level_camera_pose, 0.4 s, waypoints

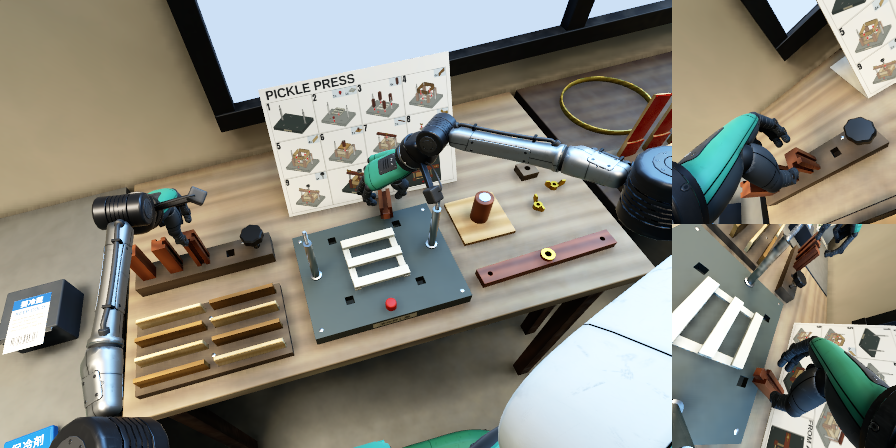R 40 706 576, 10 96 25, -99 10 0, 39, tips 15 20 124, 24 74 126, 6 74 126, -10 40 66, -21 39 59. L -367 648 477, 0 100 0, 25 0 -97, 41, tips 15 -19 124, 24 -75 125, 6 -75 125, -10 -40 66, -22 -39 60. Base. Camera 796, -8 81 58, 100 10 0
R510676394510596525401510500039t500500500i500500500m500500500r500500500l500500500 L408662369500600500525500403041t500500500i500500500m500500500r500500500l500500500 B500500500

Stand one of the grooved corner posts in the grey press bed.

R510685394508595531400509497039i500499500 Lt500500499m500501500
